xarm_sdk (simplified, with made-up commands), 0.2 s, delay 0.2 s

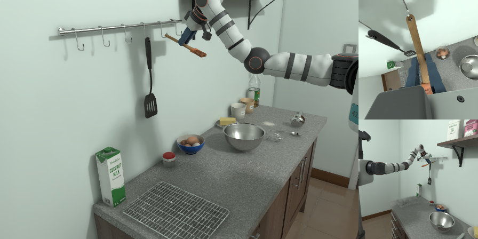R 517 -527 592, 45 -48 -75, -75 -66 -2, 17. Camera 680 589 721, -12 -92 -38, -99 14 -3
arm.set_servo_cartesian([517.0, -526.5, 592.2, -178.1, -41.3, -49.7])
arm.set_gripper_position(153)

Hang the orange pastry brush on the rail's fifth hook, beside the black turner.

arm.set_servo_cartesian([530.0, -525.4, 572.8, -171.6, -51.9, -60.1])
arm.set_gripper_position(0)
